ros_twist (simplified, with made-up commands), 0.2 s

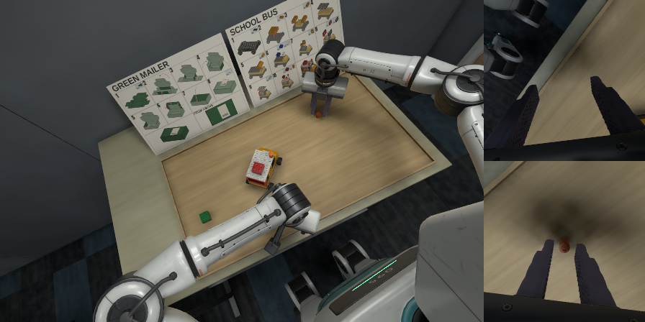R 609 -266 42, 0 0 -100, -78 -63 0, 30. L 329 60 94, 0 0 -100, 78 63 0, 73. Base. Camera 240 125 811, 42 -7 -90, -50 -85 -17

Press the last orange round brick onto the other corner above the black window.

right_twist: {linear: {x: 0.004, y: -0.002, z: -0.063}, angular: {x: 0.00, y: 0.00, z: 0.00}}
right_gripper: {position: 0.021}
left_twist: {linear: {x: 0.000, y: 0.000, z: 0.000}, angular: {x: 0.00, y: 0.00, z: 0.00}}
left_gripper: {position: 0.073}
cmd_vel: {linear: {x: 0.000, y: 0.000}, angular: {z: 0.00}}
